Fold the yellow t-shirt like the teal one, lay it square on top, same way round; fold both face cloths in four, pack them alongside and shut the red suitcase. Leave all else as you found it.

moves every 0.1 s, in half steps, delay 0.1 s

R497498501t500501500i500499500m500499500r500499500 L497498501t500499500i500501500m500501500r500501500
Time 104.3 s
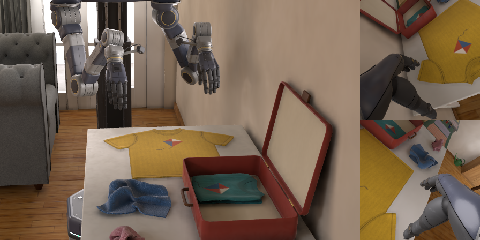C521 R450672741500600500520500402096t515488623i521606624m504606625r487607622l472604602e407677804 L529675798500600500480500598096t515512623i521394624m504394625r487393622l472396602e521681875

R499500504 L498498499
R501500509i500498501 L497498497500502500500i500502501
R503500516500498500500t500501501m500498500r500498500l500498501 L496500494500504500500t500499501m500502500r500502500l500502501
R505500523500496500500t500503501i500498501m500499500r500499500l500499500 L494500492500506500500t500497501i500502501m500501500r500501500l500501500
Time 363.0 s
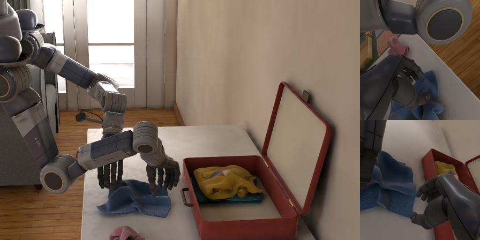C521 R487700621500600500537500593035t515522624i521572625m504572625r488572622l473574610e417684614 L447700631499600500509500600035t515478624i521429625m504428625r488427622l472426609e435657730

R504520508500488500500 L502520475498526499500
R504518508498488499500 L502518477500522500500
R502512507498490499500 L500512483500516500500
R500508506500494500500 L500508489498512499500
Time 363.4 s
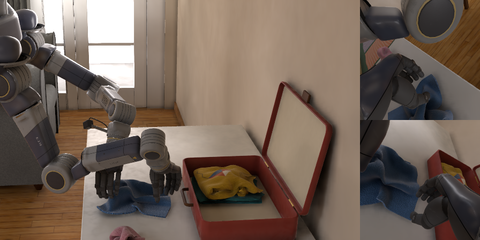C521 R488704622500600500528500596034t515522624i521572625m504572625r488572622l473574610e418683614 L448704626499600500527500596034t515478624i521429625m504428625r488428622l472426609e435656723

hold
hold
L497500501501500498500
L497500501
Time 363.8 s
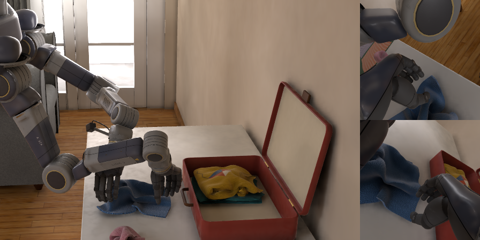C521 R489705623500600500526500596034t515522624i521572625m504572625r488572622l473574610e418683614 L448705625499600500531501595034t515478624i521429625m504428625r488428622l472426609e435657722

L497500501500500500500
R497502501 L499502502
R497506501 L499506502
R497512501 L497510501
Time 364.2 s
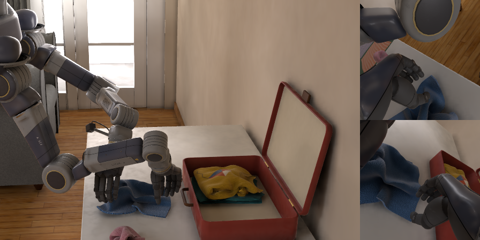C521 R489706623500600500526500596034t515522624i521572625m504572625r488572622l473574610e418683614 L448706625500600500531500595034t515478624i521429625m504428625r488428622l472426609e435657722

R497516501 L496516501
R497518501 L495520502
R497520501 L497522503
R497522503 L497522501
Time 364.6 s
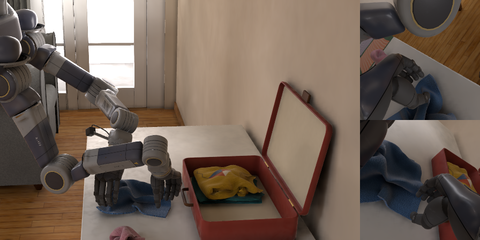C521 R488710623499600500526500596034t515522624i521572625m504572625r488572622l473574610e417684615 L447710625500600500531500595034t515478624i521429625m504428625r488428622l472426609e434659721

R497522503 L497522501e499502497
R497520501 L497520501
R497516501 L497516501
R499512502 L497512501
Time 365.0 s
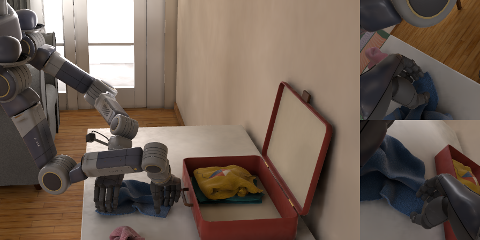C521 R488715623499600500526500596034t515522624i521572625m504572625r488572622l473574610e415685615 L447715625500600500531500595034t515478624i521429625m504428625r488428622l472426609e433660721

R499508502 L497510501
hold
hold
R499504502500500500500 Lm500501500
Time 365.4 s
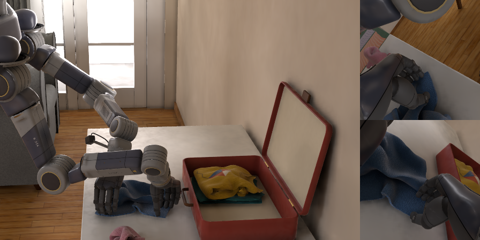C521 R488716623500600500526500596034t515522624i521571625m504571625r488572622l473574610e415685615 L447715624500600500531500595034t515478624i521429625m504428625r488428622l472426609e433660721

hold
Rr500497500l500497500 Lt500498500i500502500m500502500r500502500l501502500
R498504499t501508499i500497500m500499500r500494500l500494500 Lt500493499i500504499r500506500l501506500
Rt501516496i500492498m500497499 Lt501485497i500508498m500503499
Rt502522494i499489497m500495498 Lt501480495i500509498m500504499l500505500
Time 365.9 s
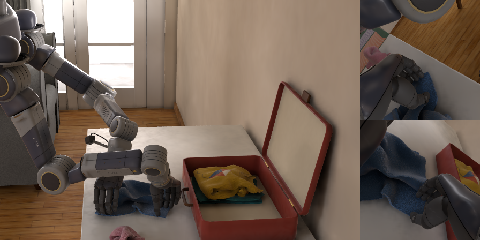C521 R488716623500600500526500596033t515523624i521571625m504571625r488569622l473572610e415685615 L447715624500600500531500595032t515478624i521430625m504430625r488430622l473428609e433660721

Rt502519494i499489497m500494499r500498500l500497500 Lt502481495i500509498m500505499r500503500
Rm500495500r500498500 Lt502486496i500507499m500505499r500503500l500503500
Rt500504500i500496500r500497500l500496500 Lt501495499r500504500l500503500
Rt499498502i500498501r500496500 Lt500502501i500501500m500502500r500504500l500504500
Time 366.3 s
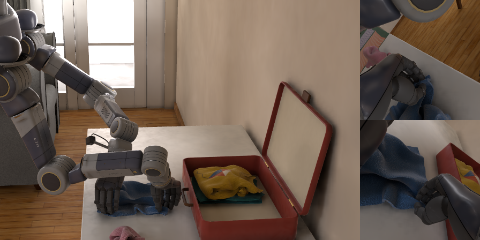C521 R489716623500600500526500596005t517543619i520561623m504565623r488565622l473567610e415685615 L447716624500600500531500595006t516458620i521440623m504434624r488435622l473433609e433660721

Rm500498500r500496500l500496500 Lt500503502
Rt499497502m500498501r500496500l500497500 Lt499505502i500499501m500501501r500503500l500503500
R497502501l500497500 Lt500500501i500502500m500502500
Rt500498501r500498500 Lt500499500
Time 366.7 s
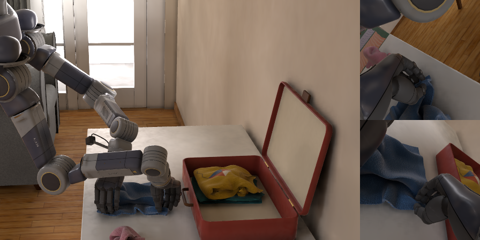C521 R488716623500600500526500596006t516540622i520559624m504562624r488560622l473562610e415685615 L447716624500600499531501595006t516459621i521441624m504436624r487440622l472438609e433660721

Rt500504499i500496500m500498500r500498500l500498500 L499504504t501492497i500506498m500504499r500502499l500501500
Rt500504499m500498500 Lt501491497i500507498m500505499l500502500
Rt501510496i500493498m500496499r500498500l500498500 Lt502483492i499511496m500507498
Rt501513495i500492497m500495499r500498500l500498500 Lt502482492i499512496m500506498r500501500
Rt502518492i500489496m500494498 Lt503477488i499515494m500508497r500502500l500501500
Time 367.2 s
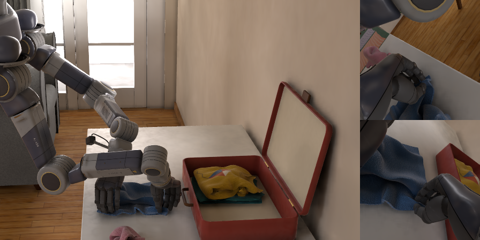C521 R489716623500600500526500596002t516541622i520558624m504559624r488557622l472559610e415685615 L447716624500600500531501595002t516457621i521441624m504440624r487442621l472440609e433660721

Rt502519491m500494498 Lt503476488i499516494
Rt503525487i500485494m500492497r500499500l500499500 Lt503475487i499517493m501508497r500502500l500502500
Rt503526486i499483493
Rt503527486m501492497r500498500l500499500 Li500518493m501508497r500502500l500502500
Ri499482493m501491497l500498500 Lt504475486m500509497
Li500519493r500502500
Rt504527485r500498500 Lt503474486
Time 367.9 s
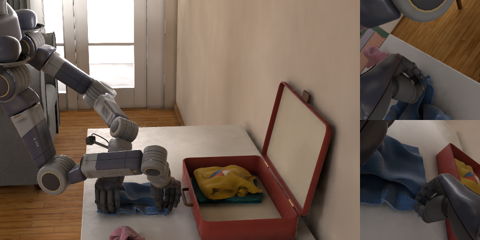C521 R489716623500600500526500596001t517543622i522558625m504558624r488555622l472556610e415685615 L447716624500600499531501595001t516457621i521441624m504441624r487444622l472443609e433660721

Rt503528485i498481492m501490496l500499500 Lr500502500l500501500
Lt503473486i498519492m501509497
Li498520492l500501500
Rr500499499l500499500 Lr500502500l500501500
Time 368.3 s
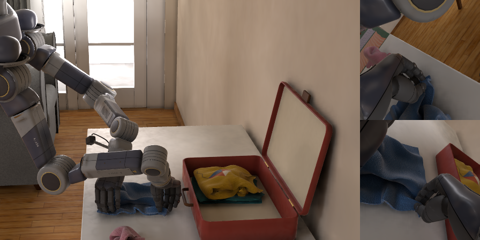C521 R488716623500600500526500596000t515543622i519558625m505558624r488554622l472555610e415685615 L447716624500600499531501595001t515457622i519441625m504442624r487445622l472444609e433660721

Ri501480492 Lt504472485m501509496
Li501521492m501510496l500501500
Rt504529485m500490496
Rr500499500 Lt503471484i498521491r500502499l500501500
Li492518492m500510496l501502500
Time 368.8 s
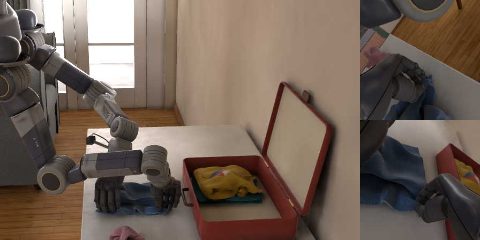C521 R488716623500600500526500596000t515543622i518558625m504558625r488553621l472555610e415685615 L447716624500600499531501595000t517456621i529446625m505442625r487446622l472445609e433660721

Rt505529484l500499500 Lr500502499
Ri502479492 Lt505472485i495519492
hold
R497500501i500479491m501489495r500499500 L499500502m501511495r501502500
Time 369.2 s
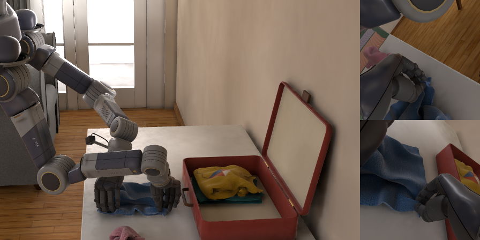C521 R489716623500600500526500596000t517543622i522557625m504558625r488552621l472554610e415685615 L447716624500600499531501595000t514456621i525445625m504442625r487447622l473447609e433660721

R497490503499496502500t502530483l500499500 L497490503502496501500t505471484m501512495r501503500l500501500
R497476508500494500500r500499500 L494476504500494500500
R499460515500492500500m500491496 L493462508501492498500
R499452521500492500500r500499500 L494452513501488498500l500501500
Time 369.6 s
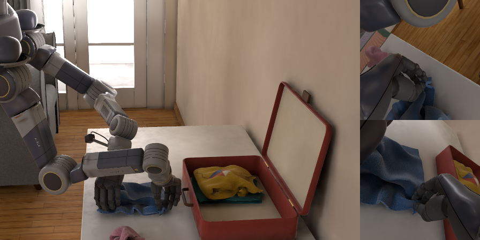C521 R489712624500600500524500597000t519544622i528556625m504555624r488551621l472553610e417684615 L447712625499600500528500596000t515455622i526446625m504442625r488449622l473448609e433659723

R502448526500490500500 L494448517500486500500
R503448533500490500500t502529484i492481492 L493452525500488500500e508486532
R503450541500492500500 L493454533500490500500
R501452547500492500500l500499500 L493456540500490500500i493518491
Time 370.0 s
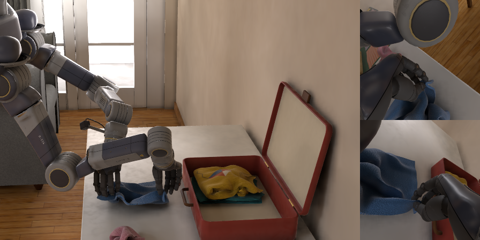C521 R489701630500600500516500599000t519545622i528556626m504553624r488550621l472553610e422681616 L446702629500600500519500598000t515455622i526446625m504442626r488449622l473448609e435657730

R501454551500492500500t502529484i492480491m501492497r500499500 L493460544500490500500
R501458553500492500500 L492464548500490500500
R501462553500492500500t502530483i494479490l501499500 L492464548499490502500
R500466555500492500500i498477489 L494468549499490502500
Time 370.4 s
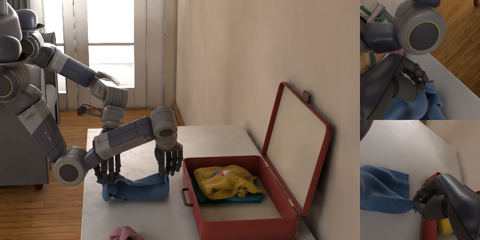C521 R490692641500600500510500599000t516546622i521558626m503553624r488550621l472552610e427678619 L445693639500600500511500599000t515454622i527446625m504442626r488449622l473448609e433657740

R500470555503494499500 L495470551500492500500e490494547
R499472557503494499500 L494472555500492500500e487494550
R499474559502494501500 L493474557500492500500e482500551
R498476561502494501500 L492476559498492499500e476504551
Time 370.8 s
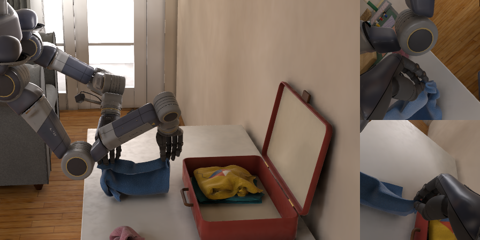C521 R491685654500600501505499600000t517546622i522558626m504553624r488549621l473551610e430676623 L444687651500600499504501600000t515454622i527446625m504442626r488449622l473448609e430656751

R497478563503494499500t503529483 L493476561498492499500
R497478563503494499500 L493476561497492501500
R499478563503494499500 L494476559499494502500
R497478563504494499500 L494476559500494500500
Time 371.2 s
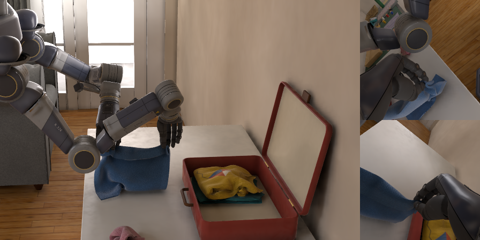C521 R491681667500600502500498600000t517546622i522558626m504553624r488549621l473551610e433673629 L443681664500600497498503600000t514454621i527446625m504442626r488449622l473448609e423658762

R498478561504492499500 L496476560498492499500
R499476559502492501500 L495474557497492501500e466496543
R498474554502494501500 L496472554500492500500
R499470552503494499500 L496470549500494500500
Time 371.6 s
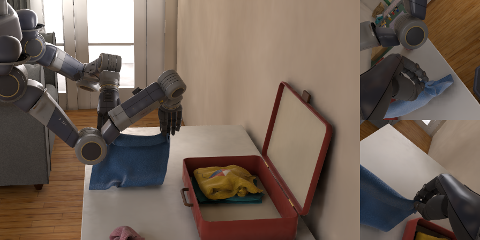C521 R491676681499600504495496600000t517546622i522558626m504553624r488549621l473551610e437668634 L442676677500600495492505600000t514454621i527446625m504442626r488449622l473448609e416657771

R500468549503494499500 L497468545497494501500
R499464544504496499500 L498464544
R498460542506498500500 L496460541496498499500r500502499
R499456540506498500500 L497456539496500499500
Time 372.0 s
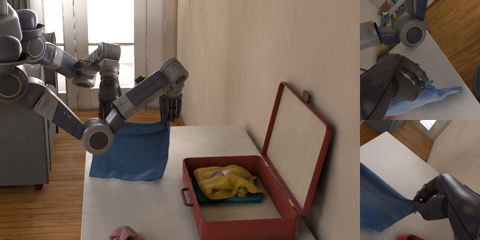C521 R491670691499600506491494599000t517546622i522558626m504553624r488549621l473551610e440664638 L442669686500600494489506599000t514454621i527446625m504442626r488449622l473448609e411656776

R499452538506498500500 L498452537496500501500
R500448536 L498450535496500501500e491478520
R501446534504498499500 L497448533496500499500e493474521
R500446530506498500500 L498448529496500499500e499476516
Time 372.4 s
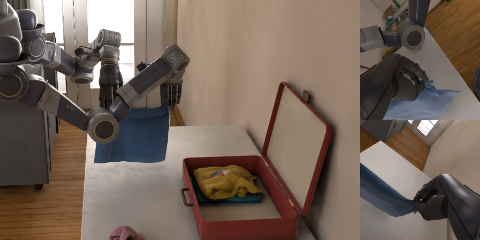C521 R491658701499599510490490599000t517546622i522558626m504553624r488549621l473551610e444654645 L442658696501599489488511599000t514454621i527446625m504442626r487449622l473448609e407652782

R500450525506498500500 L498452525496500501500e500480513
R500460519 L498460518
R498470512 L498470512498500499500
R498482506502500501500 L498480506
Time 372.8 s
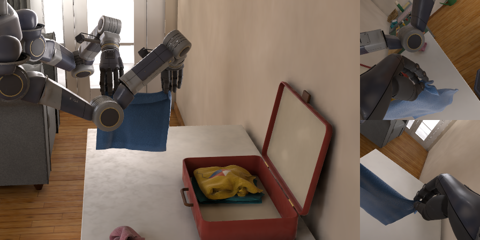C521 R492648707499599513489487598000t517546622i522558626m504553624r488549621l473551610e446648648 L442648701502599487488513598000t514454621i527446625m504442626r487449622l473448609e407648784

R499492502
hold
hold
hold
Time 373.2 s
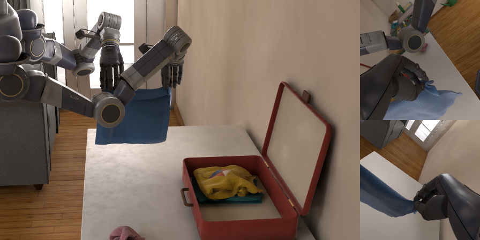C521 R492647708498599514489486598000t517546622i522558626m504553624r488549621l473551610e446647648 L442647702502599486488514598000t514454621i527446625m504442626r487449622l473448609e408647784

R497498497
hold
hold
hold
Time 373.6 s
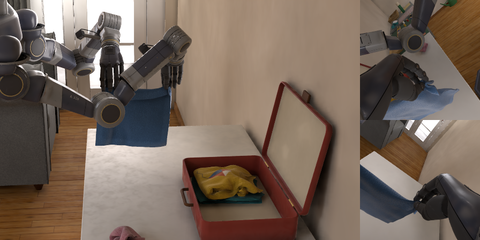C521 R491646707498599514489486598000t517546622i522558626m504553624r488549621l473551610e446647648 L442647702502599486488514598000t514454621i527446625m504442626r487449622l473448609e408647784

hold
hold
hold
hold
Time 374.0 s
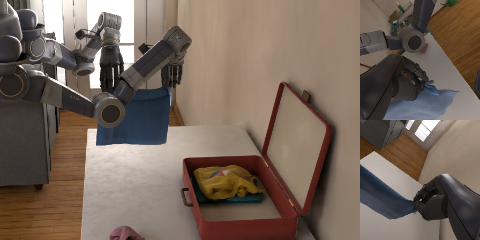C521 R491646707498599514489486598000t517546622i522558626m504553624r488549621l473551610e446647648 L442647702502599486488514598000t514454621i527446625m504442626r487449622l473448609e408647784

hold
hold
hold
hold
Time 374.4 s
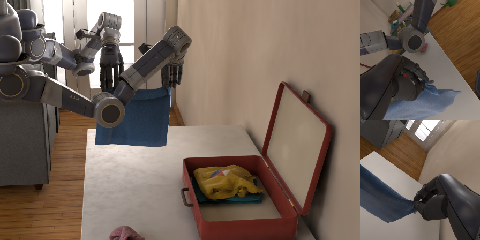C521 R491646707498599514489486598000t517546622i522558626m504553624r488549621l473551610e446647648 L442647702502599486488514598000t514454621i527446625m504442626r487449622l473448609e408647784

hold
hold
hold
hold
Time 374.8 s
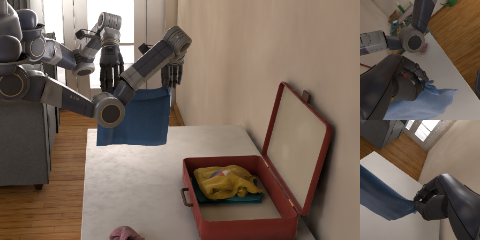C521 R491646707498599514489486598000t517546622i522558626m504553624r488549621l473551610e446647648 L442647702502599486488514598000t514454621i527446625m504442626r487449622l473448609e408647784

hold
hold
hold
hold
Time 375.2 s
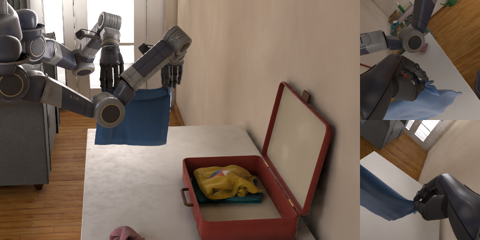C521 R491646707498599514489486598000t517546622i522558626m504553624r488549621l473551610e446647648 L442647702502599486488514598000t514454621i527446625m504442626r487449622l473448609e408647784

hold
hold
hold
hold
